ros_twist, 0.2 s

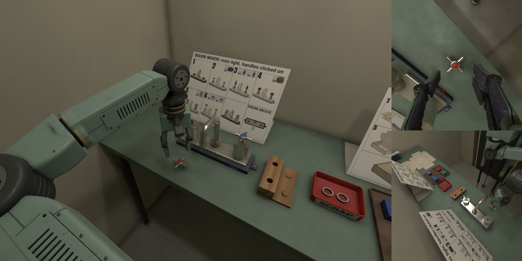R 565 318 97, 0 0 -100, -71 71 0, 58. Base. Head 31 40. Camera 229 44 523, 66 40 -64, 52 -86 0

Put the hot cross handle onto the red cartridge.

twist: {linear: {x: 0.002, y: -0.003, z: -0.093}, angular: {x: 0.00, y: 0.00, z: 0.00}}
gripper: {position: 0.058}
cmd_vel: {linear: {x: 0.000, y: 0.000}, angular: {z: 0.00}}
head: {pan: 0.00, tilt: 0.00}
